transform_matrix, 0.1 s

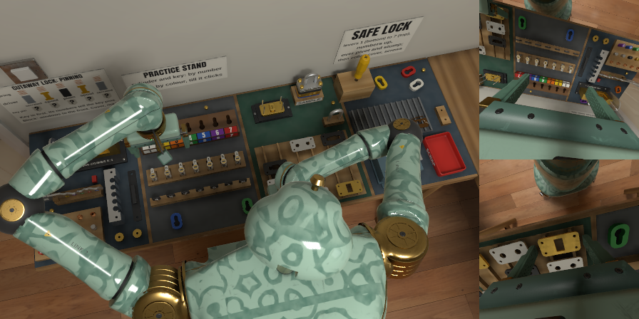R 299 -103 20, 1 -1 -100, 0 100 -1, 88. L 418 202 301, 0 -1 -100, 0 100 -1, 110. Base. Camera -12 98 1258, 35 -7 -93, -21 -98 0
right matrix: -1.000 0.002 0.013 0.299 0.002 1.000 -0.010 -0.103 -0.013 -0.010 -1.000 0.020; gripper: 0.088
left matrix: -1.000 0.002 0.005 0.418 0.002 1.000 -0.010 0.202 -0.005 -0.010 -1.000 0.301; gripper: 0.110
base: 0.000 0.000 0.000

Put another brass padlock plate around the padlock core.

right matrix: -1.000 0.002 0.012 0.299 0.002 1.000 -0.010 -0.103 -0.012 -0.010 -1.000 0.020; gripper: 0.067
